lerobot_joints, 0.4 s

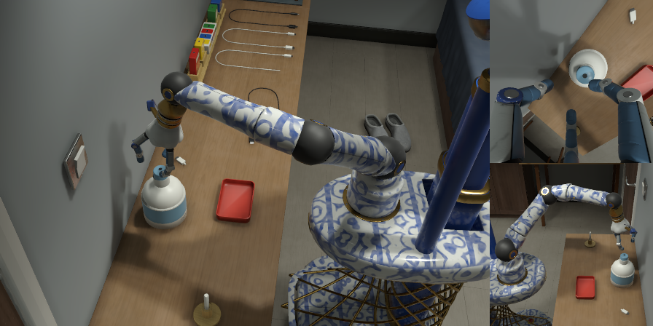R joints 135 -53 99 76 59 77 148, 643 36 246, 27 -1 -96, -96 -5 -27, 62, tips 0 -40 146, 34 19 146, -33 19 146. Torso joints 460. Base. Camera 406 1025 1257, 1 -70 -71, -100 -4 2
{"j1.pos": 134.7, "j2.pos": -52.9, "j3.pos": 99.1, "j4.pos": 76.4, "j5.pos": 58.9, "j6.pos": 76.9, "j7.pos": 148.3, "grip.pos": 43, "thumb_x.pos": 0.0, "thumb_y.pos": -39.6, "thumb_z.pos": 146.3, "index_x.pos": 33.5, "index_y.pos": 19.2, "index_z.pos": 146.2, "middle_x.pos": -33.1, "middle_y.pos": 19.0, "middle_z.pos": 146.4, "t1.pos": 460.1, "forward.pos": 0.0, "left.pos": 0.0, "turn_left.pos": 0.0}

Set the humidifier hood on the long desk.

{"j1.pos": 135.8, "j2.pos": -52.8, "j3.pos": 100.8, "j4.pos": 76.2, "j5.pos": 61.3, "j6.pos": 75.1, "j7.pos": 146.1, "grip.pos": 44, "thumb_x.pos": 0.0, "thumb_y.pos": -39.9, "thumb_z.pos": 146.5, "index_x.pos": 34.2, "index_y.pos": 19.4, "index_z.pos": 146.0, "middle_x.pos": -33.6, "middle_y.pos": 19.8, "middle_z.pos": 146.1, "t1.pos": 460.1, "forward.pos": 0.0, "left.pos": -0.2, "turn_left.pos": 0.0}
